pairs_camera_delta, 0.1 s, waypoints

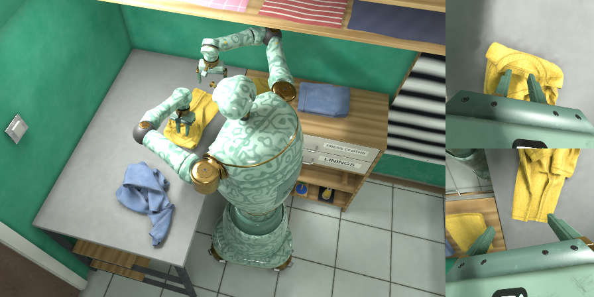R -49 -320 1743, 2 54 84, -99 -9 8, 110. L -193 -81 1768, -6 72 69, -93 -30 23, 34. Base. Camera 1501, -2 -54 -84

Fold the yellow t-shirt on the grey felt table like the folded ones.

R: position x=+0 y=+0 z=+0 | L: position x=-3 y=+14 z=+16 rotation rx=+0.0 ry=+0.2 rz=-0.1 | base forward=+0 left=+0 turn_left=+0.0
